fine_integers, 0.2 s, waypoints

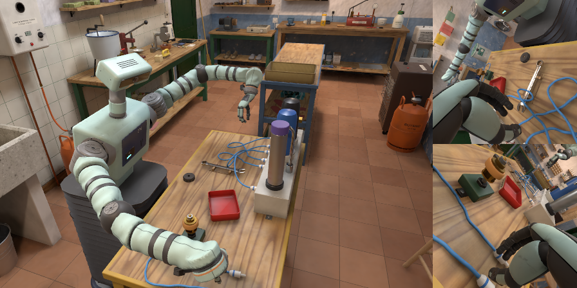R 607 -397 931, 10 1 -99, -6 100 0, 21, tips 13 22 104, 20 56 105, 5 57 105. L 509 326 1062, 19 -7 -98, 35 94 0, 22, tips 13 -22 104, 20 -57 105, 5 -57 105. Base. Camera 772 -902 1662, -27 82 -50, 95 31 -2
60673,-39700,93076,-843,30392,69,2136,1291,2247,10407,1958,5628,10548,518,5659,10488,50874,32608,106232,5216,28883,-567,2203,1263,-2207,10426,2005,-5686,10485,542,-5653,10494,0,0,0

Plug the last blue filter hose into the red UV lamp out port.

60796,-39759,93005,-796,30384,25,2164,1306,2230,10411,1960,5620,10549,516,5679,10496,50950,32626,106171,5219,28894,-573,2177,1284,-2149,10429,2006,-5669,10482,542,-5722,10500,13,-4,-3
